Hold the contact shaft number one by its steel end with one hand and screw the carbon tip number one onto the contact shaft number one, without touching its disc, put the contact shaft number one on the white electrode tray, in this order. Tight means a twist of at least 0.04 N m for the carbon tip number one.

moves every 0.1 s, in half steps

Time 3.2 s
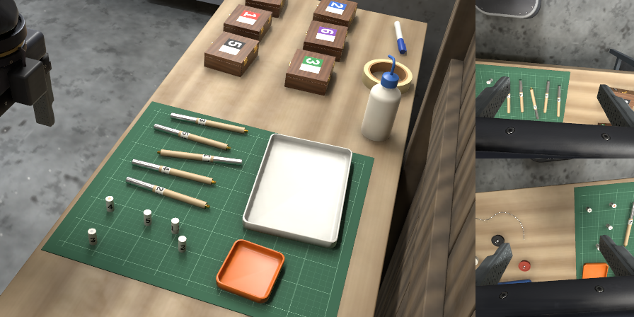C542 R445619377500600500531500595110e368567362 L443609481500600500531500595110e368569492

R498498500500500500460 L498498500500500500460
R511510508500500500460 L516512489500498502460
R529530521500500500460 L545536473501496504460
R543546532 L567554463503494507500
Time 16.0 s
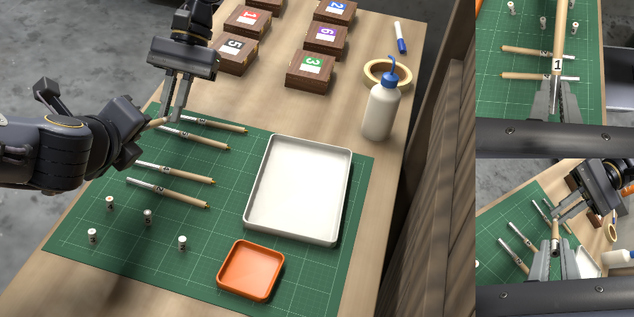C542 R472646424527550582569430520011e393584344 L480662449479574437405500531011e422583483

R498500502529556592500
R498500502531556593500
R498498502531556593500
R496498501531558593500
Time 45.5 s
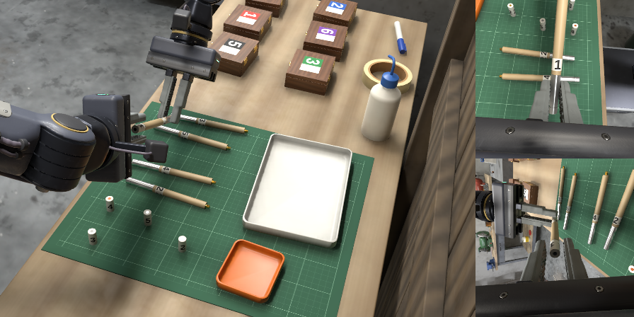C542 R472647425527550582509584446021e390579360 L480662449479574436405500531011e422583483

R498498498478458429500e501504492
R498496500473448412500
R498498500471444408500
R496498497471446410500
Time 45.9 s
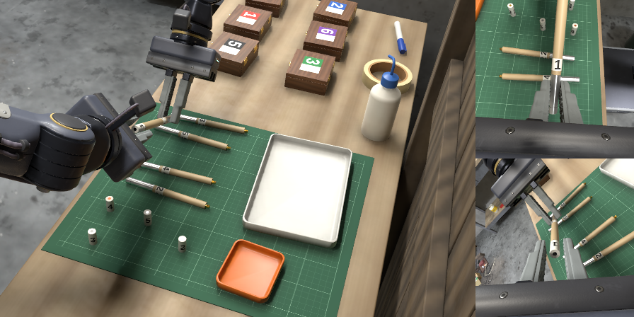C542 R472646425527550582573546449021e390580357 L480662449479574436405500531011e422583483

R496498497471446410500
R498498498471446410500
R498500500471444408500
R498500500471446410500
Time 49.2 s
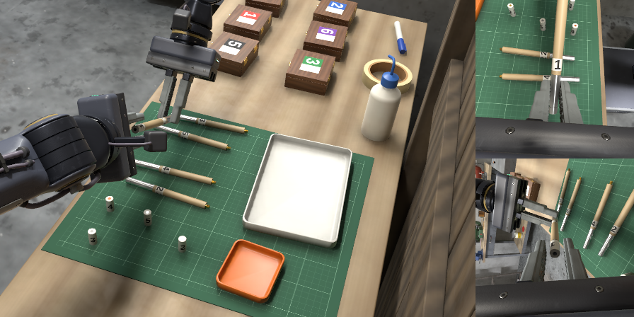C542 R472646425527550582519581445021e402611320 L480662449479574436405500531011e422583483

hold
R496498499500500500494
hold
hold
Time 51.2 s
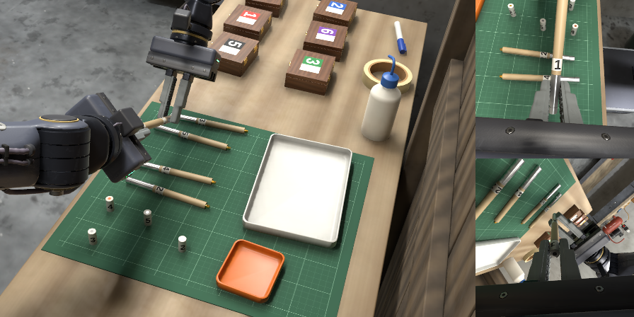C542 R473646425527550582445438556011e395589337 L480662449479574436405500531011e422583483

R496498499529556590500
R498498498529554588500
R498498500529554588500
R498498498531556591500
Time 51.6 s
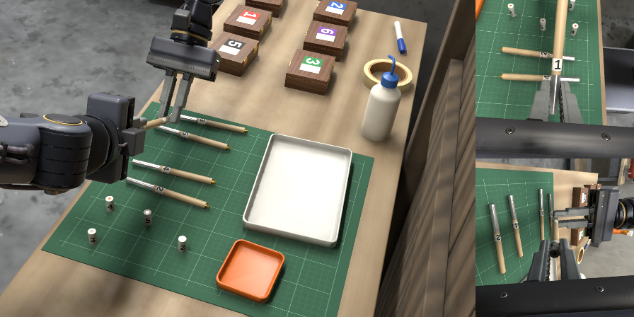C542 R472647425527550582518413547011e393586342 L480662449479574436405500531011e422583483

R498498500531556593500
R498498498529554590500
R498498500529556590500
R496498499529556590500
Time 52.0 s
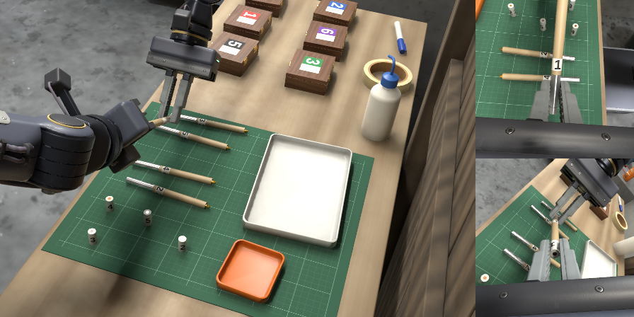C542 R473646425527550582581442509011e392583348 L480662449479574436405500531011e422583483

R496498499529556590500
R498498498529556590500
R498498498529554590500
R498498498529554590500
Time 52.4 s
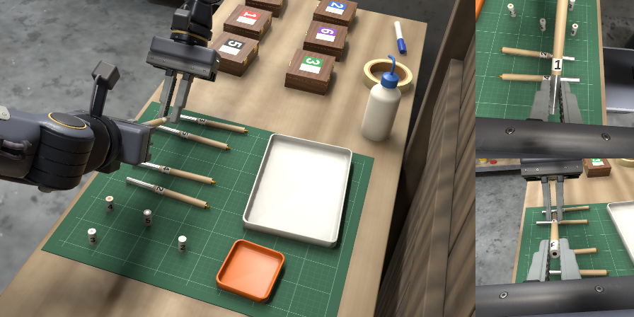C542 R473646425527550582594506466011e391581353 L480662449479574436405500531011e422583483

R496500499531556593500
R496498499529556590500
R496498499529556590500
R498498500529556592500
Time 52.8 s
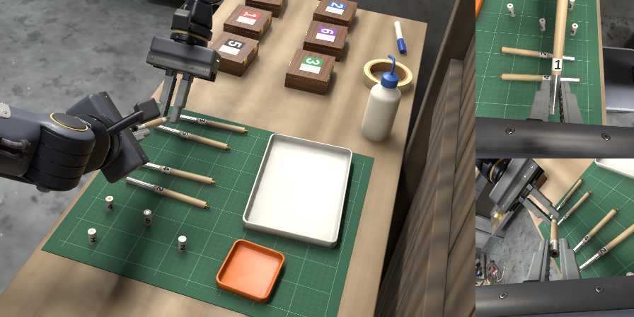C542 R472646425527550582549566444011e390579357 L480662449479574436405500531011e422584483

R498498498528552586500
R498498498519534556500
hold
R496498499
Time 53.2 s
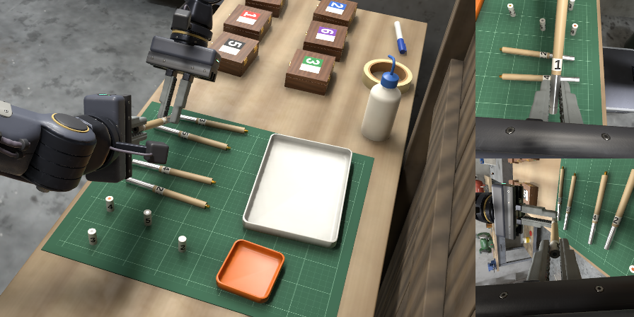C542 R473646425527550582503585447011e390579360 L480662449479574436405500531011e422583483

hold
R496498499500500500519
hold
hold
hold
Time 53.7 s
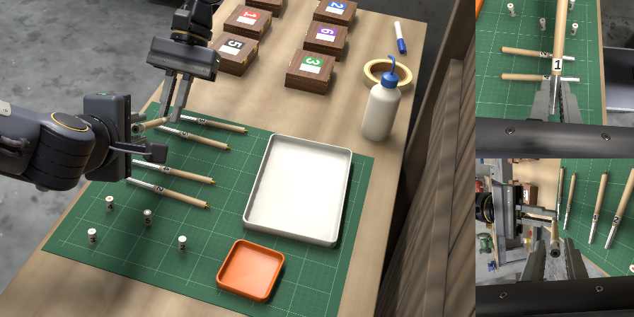C542 R472646425527550582503585447029e390579360 L480662449479574436405500531011e422583483

hold
hold
R497498495
R495492485
R489482472
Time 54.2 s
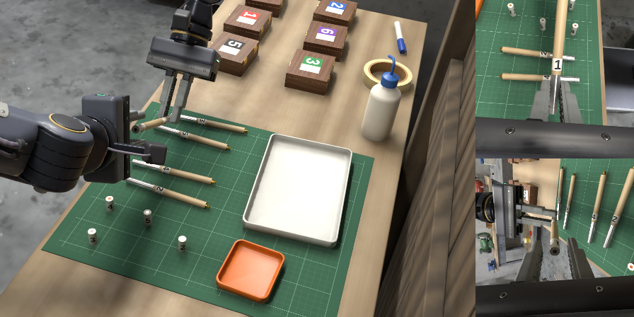C542 R472645423527550582503585447030e389579359 L480662449479574436405500531011e422583483

R483472456
R479466446 L500498498502498500500
R477458433 L519498493506492499500
R476456429 L541500489512486500500
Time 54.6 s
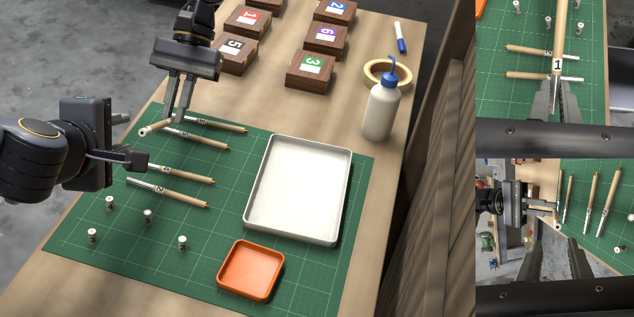C542 R468638411527550582503585447030e383575354 L483662448482576437404499527011e423584482

R477460435 L557502486518478501500
R481468448e476488488 L566504485522474500500
R489482472 L569502486523474498500
L571502486523472498500
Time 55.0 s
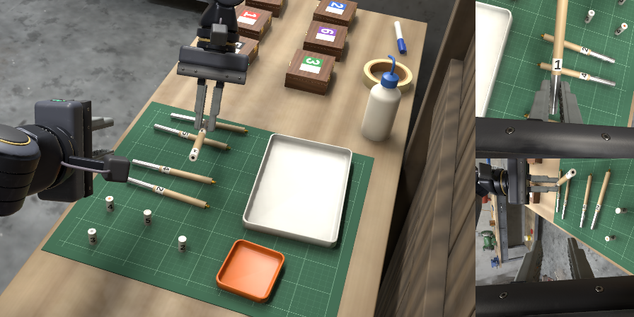C542 R465633402527550582503585447030e377572350 L498663445492585448400496509011e428586476

L571502486520472499500
L571502486520472499500
L569502488522472500500
L567502487522472500500
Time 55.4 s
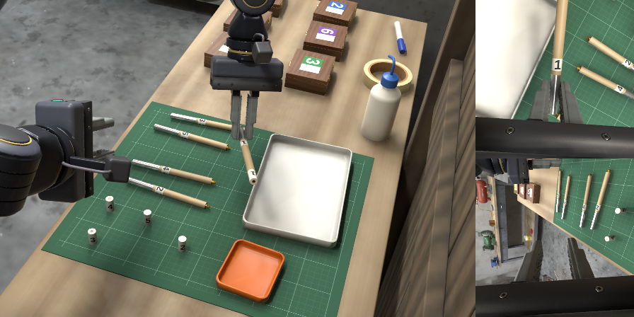C542 R465633402527550582503585447030e377572351 L513664442501592461401495487011e435592467

L563502489522472500500
L556502491522472500500
L550506490520476499500
L544516491516480499500
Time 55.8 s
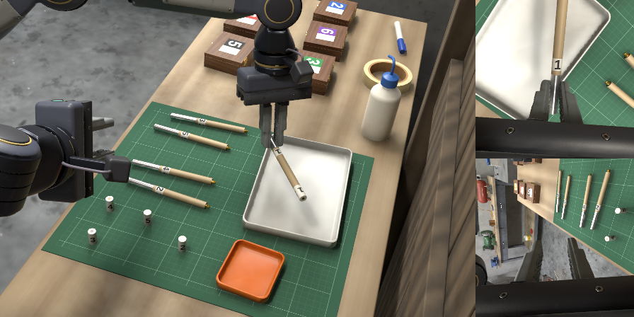C542 R465633402527550582503585447030e377572351 L525665440506597477405498468011e442601458

L538538492511488498500
L529556495
L519556497
L507546497
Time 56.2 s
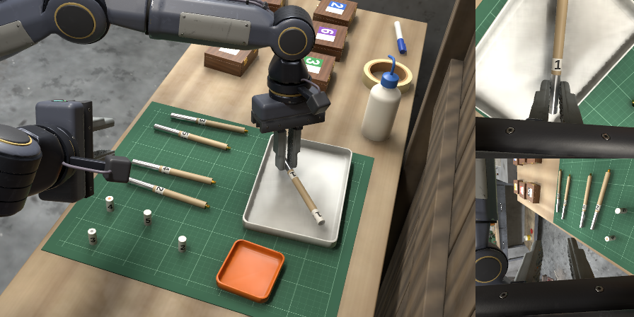C542 R465633402527550582503585447030e377572351 L531676439507598480406500465011e448613455

L500532498
L498524500
hold
L498502500
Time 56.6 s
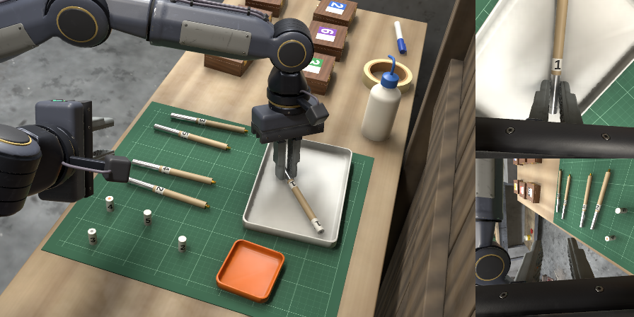C542 R465633402527550582503585447030e377572351 L532681439508598480406500465011e449614455

hold
hold
L496500499502498500517
hold
hold
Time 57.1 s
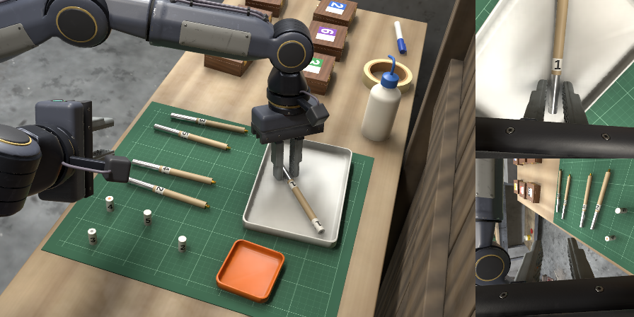C542 R465633402527550582503585447030e377572351 L532681439508598480407500464026e449614455

hold
L496496499
L496482499
L496464499
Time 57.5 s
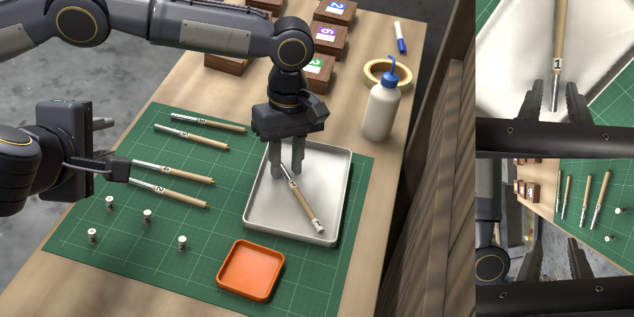C542 R465633402527550582503585447030e377572351 L532679439508598481407500464028e449614454

L494442501
L490428500
L482412501
L476408500
